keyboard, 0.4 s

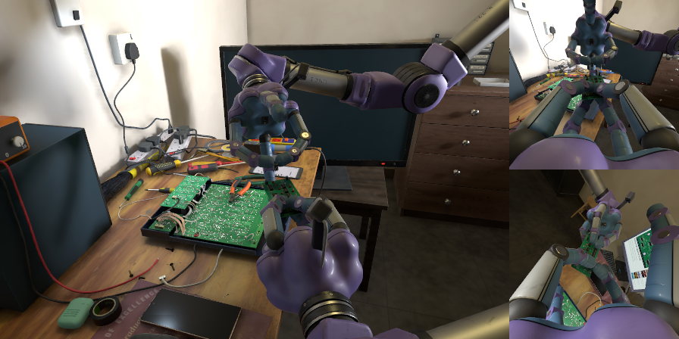R 29 266 507, 15 44 -89, -99 5 -14, 1, tips 0 -10 163, 121 0 174, 0 11 163, -121 0 174. L 46 304 427, -12 -5 99, 69 -72 5, 2, tips 0 10 177, 11 1 178, -1 -11 178, -11 0 177. Camera 506, -1 48 88, 100 3 0

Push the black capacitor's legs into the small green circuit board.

R> d9 f17 w1 i1 q1 x1 L> x2
